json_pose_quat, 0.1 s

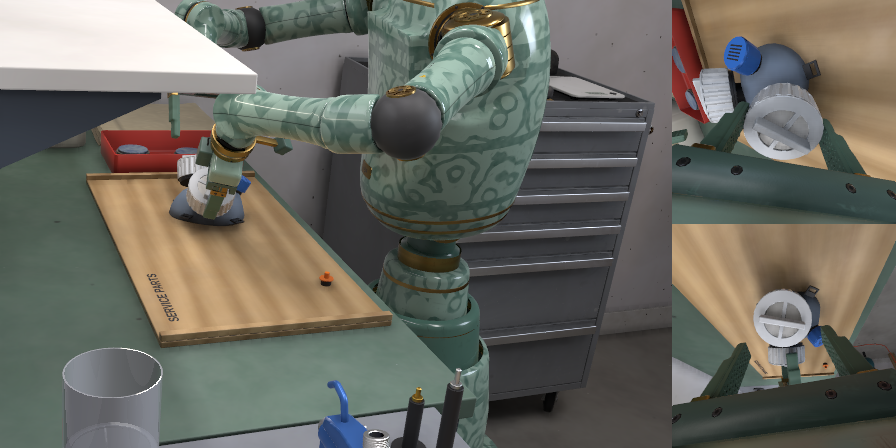R 470 0 135, -2 50 -87, -97 -21 -10, 82. L 459 144 77, 11 -57 -81, 14 82 -56, 78. Base. Camera 631 1540 570, -25 -90 -35, -97 23 11
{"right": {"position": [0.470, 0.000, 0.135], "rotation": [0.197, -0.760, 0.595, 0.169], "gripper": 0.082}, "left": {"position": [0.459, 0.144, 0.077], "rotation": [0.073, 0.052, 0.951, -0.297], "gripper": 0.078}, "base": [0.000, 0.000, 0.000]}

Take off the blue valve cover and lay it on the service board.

{"right": {"position": [0.461, 0.007, 0.139], "rotation": [0.221, -0.888, 0.395, 0.083], "gripper": 0.049}, "left": {"position": [0.458, 0.143, 0.077], "rotation": [0.067, 0.052, 0.952, -0.295], "gripper": 0.065}}
